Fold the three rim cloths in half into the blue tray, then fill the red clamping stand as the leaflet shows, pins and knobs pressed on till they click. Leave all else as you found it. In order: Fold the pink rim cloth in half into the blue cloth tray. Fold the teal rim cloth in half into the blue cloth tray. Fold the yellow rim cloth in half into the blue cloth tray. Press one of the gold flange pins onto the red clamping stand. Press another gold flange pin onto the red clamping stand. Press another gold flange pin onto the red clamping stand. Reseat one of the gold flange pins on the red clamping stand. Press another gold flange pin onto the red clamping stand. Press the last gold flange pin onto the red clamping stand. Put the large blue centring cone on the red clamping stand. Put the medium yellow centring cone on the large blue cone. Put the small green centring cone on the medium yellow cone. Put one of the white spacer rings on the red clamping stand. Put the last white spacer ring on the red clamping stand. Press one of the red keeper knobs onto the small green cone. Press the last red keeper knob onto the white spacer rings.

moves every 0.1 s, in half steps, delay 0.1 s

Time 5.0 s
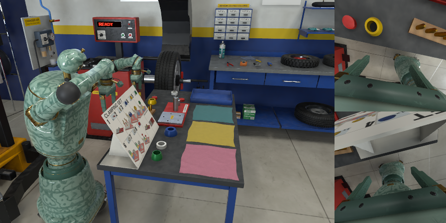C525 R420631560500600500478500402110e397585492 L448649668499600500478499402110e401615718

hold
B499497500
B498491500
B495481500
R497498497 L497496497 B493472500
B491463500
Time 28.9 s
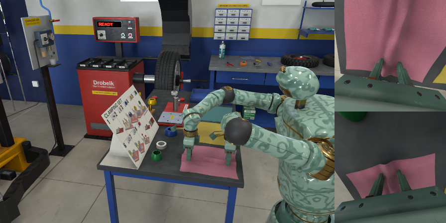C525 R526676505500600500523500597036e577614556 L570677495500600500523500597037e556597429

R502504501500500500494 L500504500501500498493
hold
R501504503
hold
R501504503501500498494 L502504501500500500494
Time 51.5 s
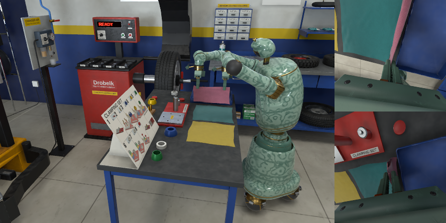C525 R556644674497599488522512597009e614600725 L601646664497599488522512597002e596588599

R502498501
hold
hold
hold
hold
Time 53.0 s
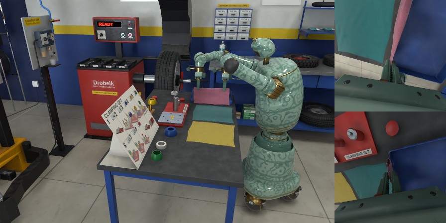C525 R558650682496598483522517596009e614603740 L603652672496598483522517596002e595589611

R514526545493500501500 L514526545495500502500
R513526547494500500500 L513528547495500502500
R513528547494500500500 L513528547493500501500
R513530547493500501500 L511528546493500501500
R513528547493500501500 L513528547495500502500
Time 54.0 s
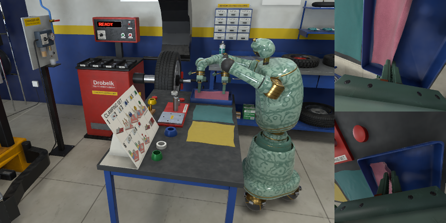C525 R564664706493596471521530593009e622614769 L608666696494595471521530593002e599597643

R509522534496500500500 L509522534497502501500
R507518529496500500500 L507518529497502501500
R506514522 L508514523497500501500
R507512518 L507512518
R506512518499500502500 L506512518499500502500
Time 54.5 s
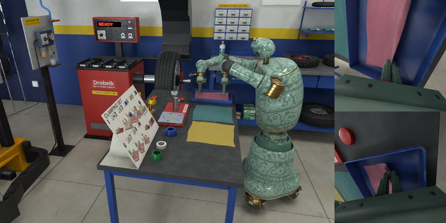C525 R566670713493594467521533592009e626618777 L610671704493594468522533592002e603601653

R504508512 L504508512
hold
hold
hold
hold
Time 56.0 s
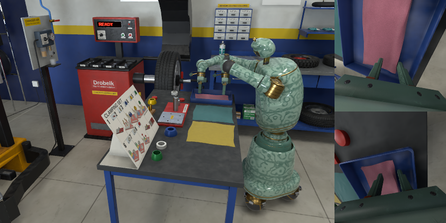C525 R567669718493595471521530593040e628617778 L611671708493595471522530593040e604602655

R502470505514500497500 L500470504514500497500
R500462500519500497500 L500462500519500495505
R500460500519500495500 L501460498519500495500
R499456491519500495510 L499458491519500495507
R497454477519500495500 L497456477518500494500e474488439
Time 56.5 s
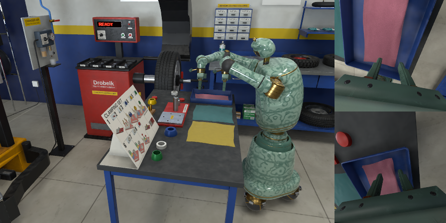C525 R567661719496599485522516596053e626609773 L611663709496599485522515596053e601598648

R493450465519500495507 L493452465519500495508e472488432
R491450459519500495500 L492452462519500495500e476488429
R493460469514500497500 L495462470514500497500e485490444
R497480486 L498480484
R501496498502500501500
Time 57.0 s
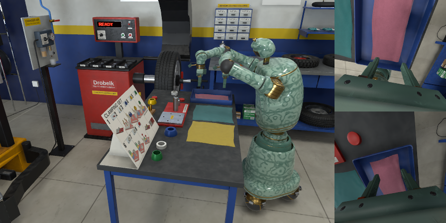C525 R565650711500600500522500597060e621598758 L610652701499600501523499597060e595595632

hold
hold
hold
hold
L503498499
R501498498
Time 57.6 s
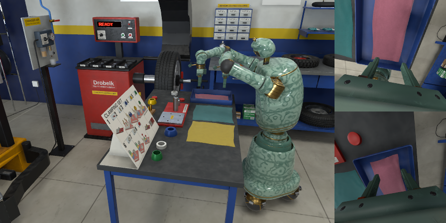C525 R565650711500600500522500597060e621598758 L610652701500600500523500597060e595595631

hold
hold
hold
B500503500
B498513500
B496527500
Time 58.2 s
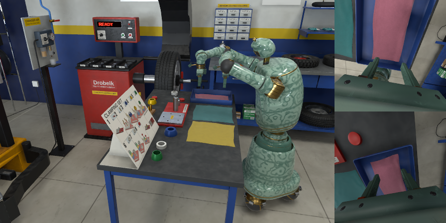C525 R565650710500600500522500597060e621598757 L610652701500600500523500597060e595595630

B494539500
B493549500
B492554499
B491555499
B492552500
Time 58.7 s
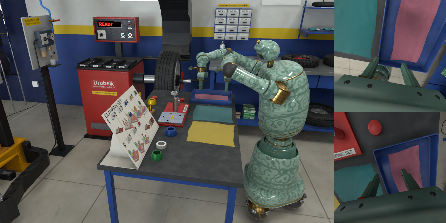C525 R564650687500600500523500597060e620598736 L608652677500600500523500597060e594595610

B493545500
B495533500
B497519500
hold
hold
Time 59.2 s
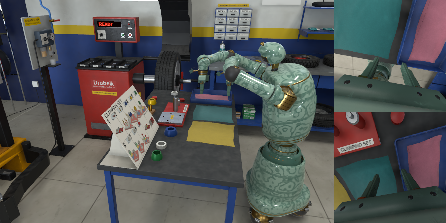C525 R563650669500600500523500597060e619598716 L608652660500600500523500597060e593595590

hold
hold
hold
hold
hold
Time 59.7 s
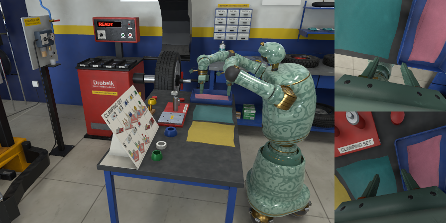C525 R563650669500600500523500597060e619598716 L608652660500600500523500597060e593595589

hold
hold
R494512467 L494512467
R488524434 L487524434
R484532415500500500500 L483532412
R484530415497500501500 L484530415
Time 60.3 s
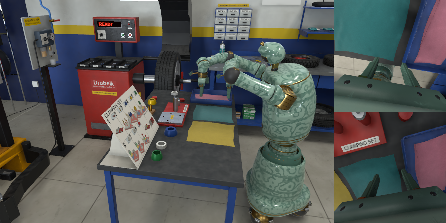C525 R561653661500600500523500597060e616599711 L606655651500600500523500597060e591596583

R486530420 L485530418498500499500e486526420
R487534423 L484536419e488536421
R487556432 L486556431
R489572448 L489570448
R494554474 L495552472
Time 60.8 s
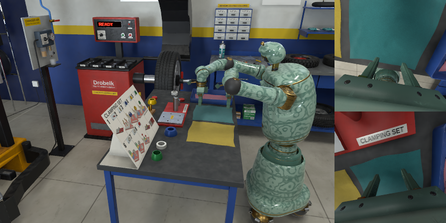C525 R557665642500600499523501597060e610606694 L602667632500600500523500597060e587604563

R499520491
hold
hold
R497520497 L496520498
R496538494 L492536499
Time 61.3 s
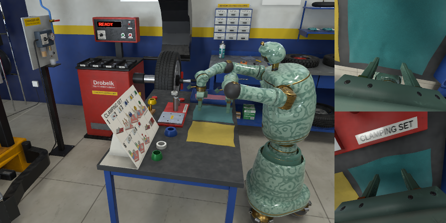C525 R557670639500600498523502597060e609611690 L601671629500600500523500597060e586609559

R498538495 L494536500
R498524499 L498522499
R502510501 L503510499
L503504499
L502504501500500500497
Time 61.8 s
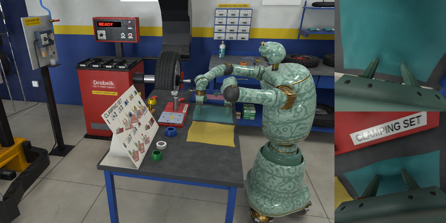C525 R556676639499600499523501597059e608615689 L600678629500600500523500597060e585614559

L503504499500500500490
hold
L503504499498500499509
hold
hold
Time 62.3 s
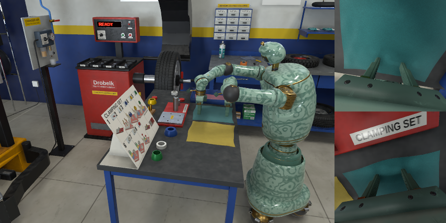C525 R556676639500600499523501597059e608615689 L600678629499600500523501597059e585613559

L502504501
R502506501498500499495 L502504501500500500495
hold
hold
R501506498498500499497 L500504500498500499497
hold
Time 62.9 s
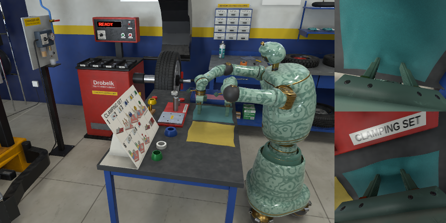C525 R556676639500600499523501597055e608615689 L600678629499600500523500597055e585613559

hold
hold
R501506498497500501496 L501506498500500500496
hold
R500506496498500499497
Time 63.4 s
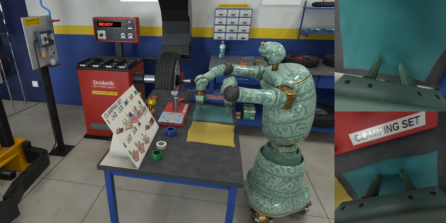C525 R556676639499600499523501597049e608615689 L600678629500600500523500597049e585614559

hold
R500506496498500499495 L501504498498500499493
hold
hold
L499504497500500500500
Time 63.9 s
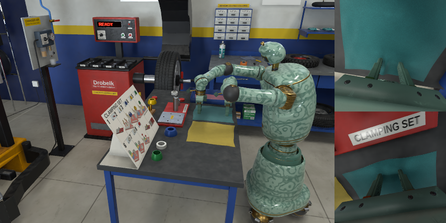C525 R556676639500600499523501597043e608615689 L600678629500600500523500597042e585613560

R500506496499500502493 L501504498500500500494
hold
L501504498
hold
R501506498498498499494 L501504498500500500493
hold
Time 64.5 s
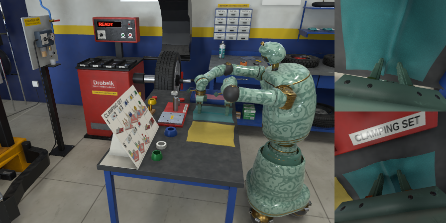C525 R556676639499600499523501597036e608615689 L600678629500600500523500597037e585613559

R501506498498500499497
hold
R500506496497500501495 L501504498498500499494
hold
R501506498500500500500 L501504498500500500497
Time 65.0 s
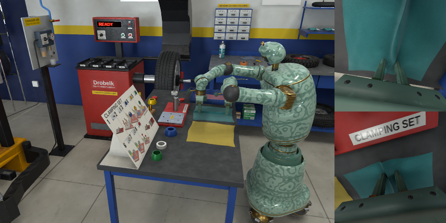C525 R556676639500600499523501597025e608615689 L600678629500600500523500597025e585613559

hold
hold
hold
R500506496498500499493 L501504498498500499496
hold
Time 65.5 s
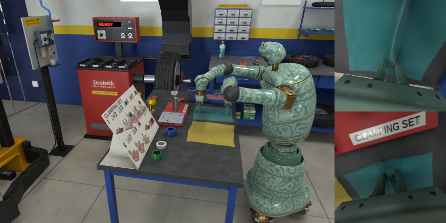C525 R556676639500600499523501597025e608615689 L600678629499600500523500597022e585613559

L501504498498500499497
R501506498
R501506498499500502493 L501504498500500500495
hold
hold
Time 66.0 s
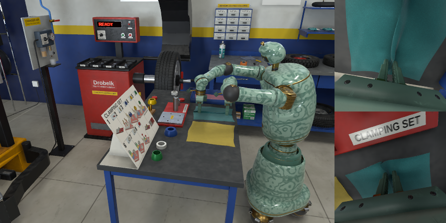C525 R556676639499600499523501597012e608615689 L600678629500600500523500597012e585613560

hold
R501506498498500499496 L501504498498500499496
hold
L499504497500500500497
hold
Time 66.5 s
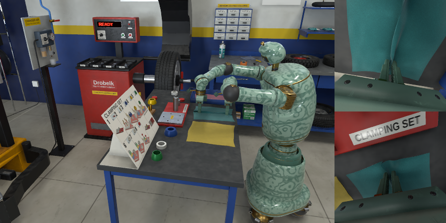C525 R556676639499600498523502597009e608615690 L600678629500600500523501597008e585613560

R499508497500500500495
R501508498500500500495
hold
hold
hold
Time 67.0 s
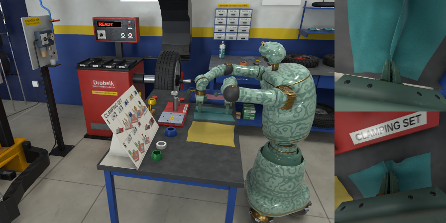C525 R556676639499600498523502597003e608615690 L600678629500600500523500597003e585613559

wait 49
R499494502 L501492498
R497480501 L501480498
R500468500 L501470498
R503464499 L503466499
R502456501498500499500 L503460499498500499500e504478500
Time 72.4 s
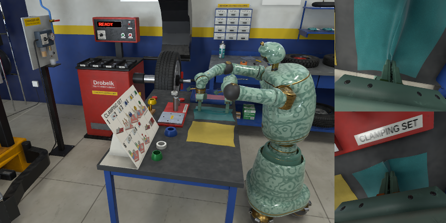C525 R556672639499600498523502597002e609613689 L600673629500600500523500597003e585611559

R499448502 L501452498496500500500
R499444502497500501500 L501448498496500500500
R502442501497500501500 L503446499496500500500
R501444503497500501500 L503448499496500500500
R501444503497500501500 L501448498496500500500
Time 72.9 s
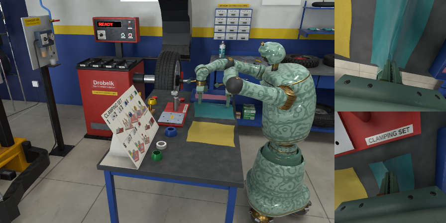C525 R556658639499600496523504597002e610606690 L600661629499600497523503597003e588602559

R501444503497500501500 L501448498496500500500
R501444503497500501500 L502446496
R500444500497500501500 L502446496497500501500
R500448500497500501500 L501450498496500500500
R502466501 L503470499
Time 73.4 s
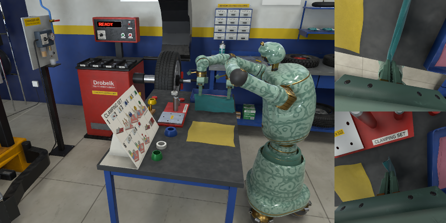C525 R556644639498600494522506597002e613598689 L600647628498600494523506597003e592591560

L502488501
Le496508500
R498500499500500500500
R500498500
L503500499
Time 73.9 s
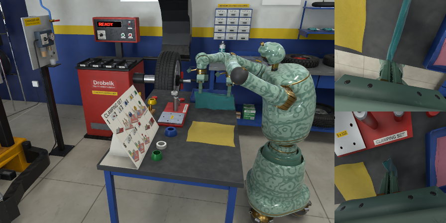C525 R556641639499600493523507597002e613596688 L600644628499600493523507597003e593589560

hold
B502492500
B504477500
B507462500
B509451500
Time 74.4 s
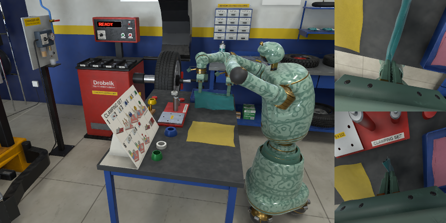C525 R556641645499600494522506597002e613596692 L600645633499600494523506597003e593589564

B510446501
B510446501
B509452500
B507464500
B504480500
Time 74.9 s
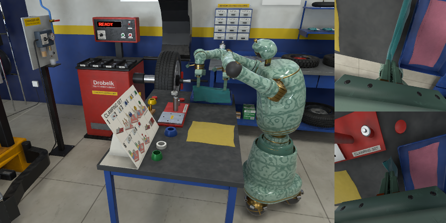C525 R557641672499600493522507597002e614596718 L601644661499600493523507597003e594589591

hold
hold
hold
hold
hold
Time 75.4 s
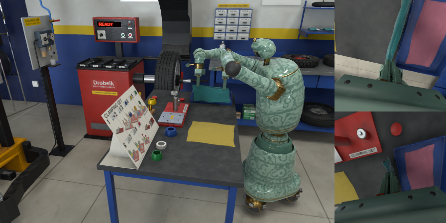C525 R557641675499600493522507597002e614596723 L601644664499600493523507597003e594589596

hold
hold
hold
hold
hold
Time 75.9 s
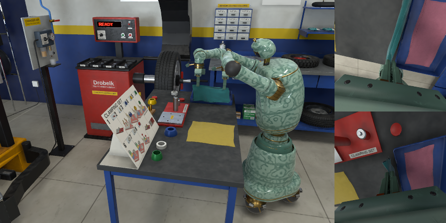C525 R557641675499600493522507597002e614596723 L601644664499600493523507597003e594589596

hold
hold
hold
hold
hold
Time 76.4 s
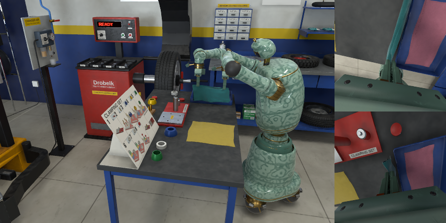C525 R557641675499600493522507597002e614596723 L601644663499600493523507597003e594589596

hold
hold
hold
hold
hold
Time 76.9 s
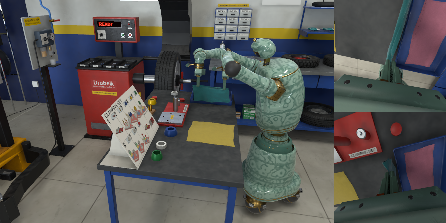C525 R557641675499600493522507597002e614596723 L601644663499600493523507597003e594589596

hold
hold
hold
hold
hold
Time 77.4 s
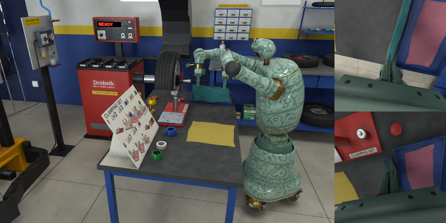C525 R557641675499600493522507597002e614596723 L601644663499600493523507597003e594589596

hold
hold
hold
hold
hold
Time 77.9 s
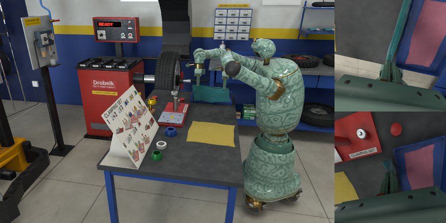C525 R557641675499600493522507597002e614596723 L601644663499600493523507597003e594589596

hold
hold
hold
R504520510496500500500 L504514510496500500500
R506540522492500503500 L506528522492500503500
R509542536490500502500 L509530536492500503500
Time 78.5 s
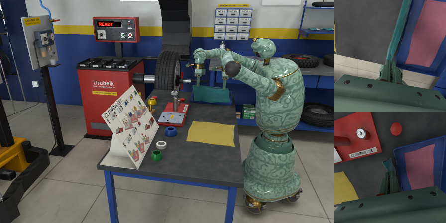C525 R557642675498600492522508597002e614597725 L601645664499600492523508597003e593589597

R509528541493500501500 L510524539493500501500
R512522540495500502500 L512520540495500502500
R511520541495500502500 L512520540495500502500
R512524544493500501500 L512522544495500502500
R511526546491500501500 L513526547493500501500
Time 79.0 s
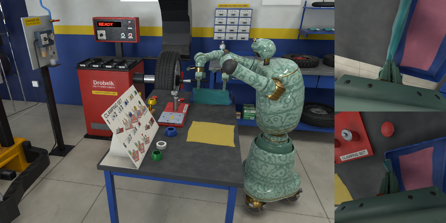C525 R559650685496599486522514597002e614602742 L603652674496599486522515596003e593590611

R513526547491500501500 L513526547493500501500e504516562
R513526547493500501500 L513526547493500501500
R513526547493500501500 L513526547493500501500
R513526547493500501500 L513526547495500502500
R513526547495500502500 L513526547495500502500
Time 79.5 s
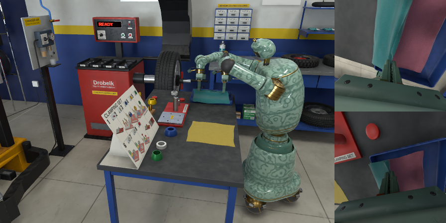C525 R562658697495598479522521595002e618607757 L606659686495598479522522595003e595593628

R511526546496500500500 L514526545495500502500
R511524541496500500500 L511524541
R511520537496500500500 L511520537497500501500
R509518534497500501500 L509518534497500501500
R509518534497500501500 L510518532497500501500
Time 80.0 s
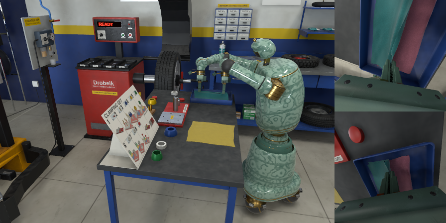C525 R565664709494596474522526594002e624612768 L608666697494596474522526594003e599598642

R507516529497500501500 L507516529497500501500
R508514523497500501500 L508514523
R507512520497500501500 L507512520
R506512518 L506512518499500502500
L504508510
